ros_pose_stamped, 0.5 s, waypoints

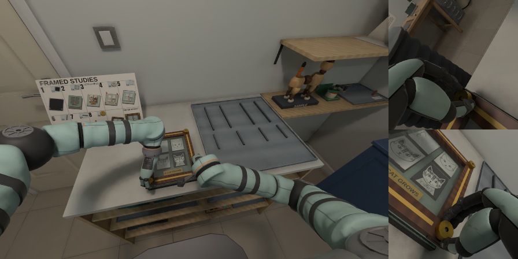R 388 -92 54, 0 1 -100, 100 -7 0, 17, tips 6 24 104, 22 53 105, 7 54 105. L 384 87 56, 0 -1 -100, 94 -33 0, 16, tips 23 -25 104, 20 -57 105, 3 -52 104. Base. Head -12 42. Camera 106 -18 592, 68 -15 -72, -20 -98 1
right_pose: {position: {x: 0.3881, y: -0.0915, z: 0.0544}, orientation: {x: -0.732, y: -0.682, z: -0.003, w: 0.002}}
right_gripper: {position: 0.0165}
right_thumb: {thumb_x: 0.0059, thumb_y: 0.0241, thumb_z: 0.1038}
right_index: {index_x: 0.0221, index_y: 0.0526, index_z: 0.1048}
right_middle: {middle_x: 0.0071, middle_y: 0.0538, middle_z: 0.1047}
left_pose: {position: {x: 0.3842, y: 0.0871, z: 0.0560}, orientation: {x: 0.816, y: 0.578, z: -0.003, w: 0.003}}
left_gripper: {position: 0.0164}
left_thumb: {thumb_x: 0.0233, thumb_y: -0.0255, thumb_z: 0.1039}
left_index: {index_x: 0.0200, index_y: -0.0571, index_z: 0.1051}
left_middle: {middle_x: 0.0034, middle_y: -0.0518, middle_z: 0.1044}
base: {forward: 0.0000, left: 0.0000, turn_left: 0.000}
head: {pan: -0.201, tilt: 0.742}

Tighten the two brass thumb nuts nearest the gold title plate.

right_pose: {position: {x: 0.3884, y: -0.0920, z: 0.0595}, orientation: {x: -0.486, y: -0.874, z: -0.001, w: 0.002}}
right_gripper: {position: 0.0336}
right_thumb: {thumb_x: 0.0111, thumb_y: 0.0160, thumb_z: 0.1037}
right_index: {index_x: 0.0211, index_y: 0.0617, index_z: 0.1049}
right_middle: {middle_x: 0.0061, middle_y: 0.0618, middle_z: 0.1047}
left_pose: {position: {x: 0.3847, y: 0.0885, z: 0.0617}, orientation: {x: 0.604, y: 0.797, z: 0.000, w: 0.003}}
left_gripper: {position: 0.0323}
left_thumb: {thumb_x: 0.0154, thumb_y: -0.0175, thumb_z: 0.1039}
left_index: {index_x: 0.0198, index_y: -0.0623, index_z: 0.1050}
left_middle: {middle_x: 0.0044, middle_y: -0.0621, middle_z: 0.1044}
